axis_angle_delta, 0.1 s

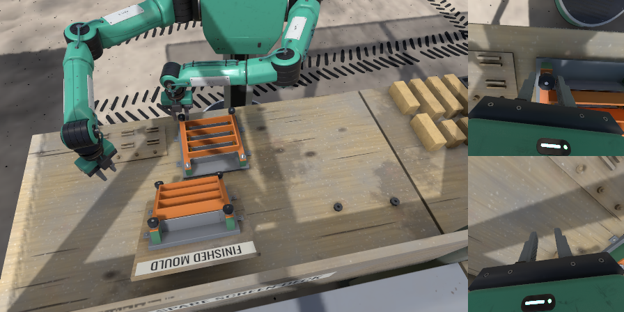R 720 -458 117, 0 0 -100, -83 56 0, 31. L 447 -247 77, 0 0 -100, -6 100 0, 37. Base. Camera 1188 -58 953, -54 2 -84, 1 100 1

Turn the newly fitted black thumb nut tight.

right position: 0.0 0.0 0.0; rotation: -0.84 -0.47 -0.26 0.1
left position: 0.0 0.1 0.0; rotation: 0.02 0.02 1.00 3.5
base: 0.0 0.0 0.0
